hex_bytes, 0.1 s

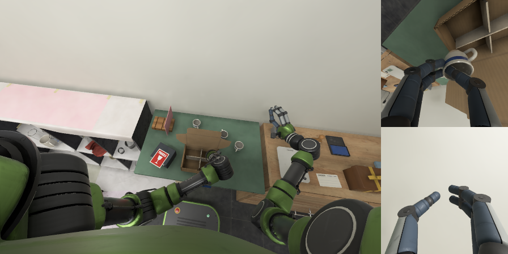R 418 631 474, -37 -23 90, 3 -97 -24, 16, tips 0 -17 145, 12 16 147, -12 16 146. L 155 825 283, 34 91 24, -69 7 72, 0, tips 0 7 144, 12 -7 146, -12 -6 146. Base. Camera 984, 0 86 51, 100 0 0

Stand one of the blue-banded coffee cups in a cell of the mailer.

81E76A815864708904DF780080080080080080080080080082991E7E8770832700FEF800800800800800800800800800800800800
